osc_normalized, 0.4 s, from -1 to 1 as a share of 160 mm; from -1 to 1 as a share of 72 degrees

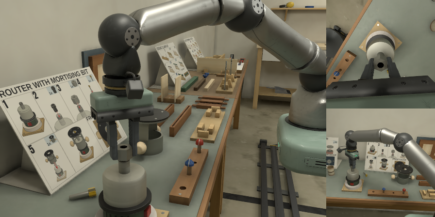R 461 547 186, 0 1 -100, 71 70 1, 30. Camera 218 1054 440, 29 -91 -29, -95 -31 0

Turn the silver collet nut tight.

[0.000, -0.001, -0.002, 0.000, 0.001, -0.714, 0.74]
